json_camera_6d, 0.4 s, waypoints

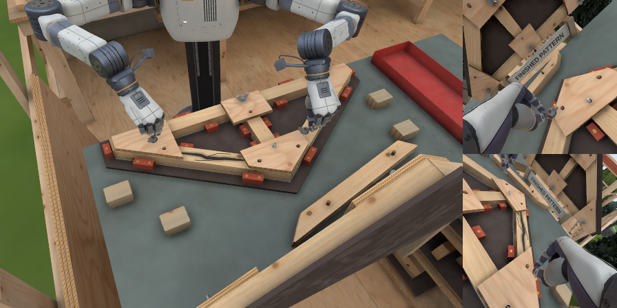R -210 -64 919, -1 59 80, 74 55 -39, 0, tips 15 38 124, 17 51 126, 6 45 63, -10 42 56, -22 41 51. L 230 -81 938, -1 60 80, -30 -76 57, 0, tips 14 -41 124, 17 -54 125, 7 -45 62, -10 -43 55, -22 -42 51. Camera 817, 1 -60 -80
{"right": {"position": [-0.210, -0.064, 0.919], "rotation": [0.671, -0.592, 0.446, 0.741, 0.546, -0.391], "gripper": 0.000, "thumb": [0.015, 0.038, 0.124], "index": [0.017, 0.051, 0.126], "middle": [0.006, 0.045, 0.063], "ring": [-0.010, 0.042, 0.056], "little": [-0.022, 0.041, 0.051]}, "left": {"position": [0.230, -0.081, 0.938], "rotation": [-0.954, 0.236, -0.188, -0.301, -0.764, 0.571], "gripper": 0.000, "thumb": [0.014, -0.041, 0.124], "index": [0.017, -0.054, 0.125], "middle": [0.007, -0.045, 0.062], "ring": [-0.010, -0.043, 0.055], "little": [-0.022, -0.042, 0.051]}}

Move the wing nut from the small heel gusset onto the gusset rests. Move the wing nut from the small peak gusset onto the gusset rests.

{"right": {"position": [-0.135, 0.036, 0.868], "rotation": [0.758, -0.517, 0.398, 0.653, 0.610, -0.449], "gripper": 0.000, "thumb": [0.018, 0.057, 0.117], "index": [0.020, 0.034, 0.118], "middle": [0.006, 0.045, 0.063], "ring": [-0.010, 0.042, 0.056], "little": [-0.021, 0.041, 0.051]}, "left": {"position": [0.359, -0.083, 0.965], "rotation": [-0.983, 0.139, -0.122, -0.184, -0.789, 0.586], "gripper": 0.000, "thumb": [0.020, -0.057, 0.118], "index": [0.019, -0.037, 0.117], "middle": [0.006, -0.045, 0.062], "ring": [-0.010, -0.043, 0.056], "little": [-0.021, -0.041, 0.051]}}
